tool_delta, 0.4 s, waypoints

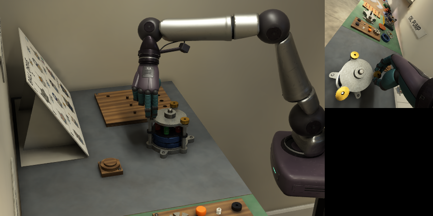R -12 735 1331, 0 100 1, -6 1 -100, 18, tips 15 30 124, 24 63 125, 6 64 125, -10 42 56, -22 42 51. Base. Camera 844, 1 48 88, 100 -3 0

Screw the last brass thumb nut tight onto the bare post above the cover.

R500501505500500500485t502517495i499492498m500492496r500500500l501499501 B500500500
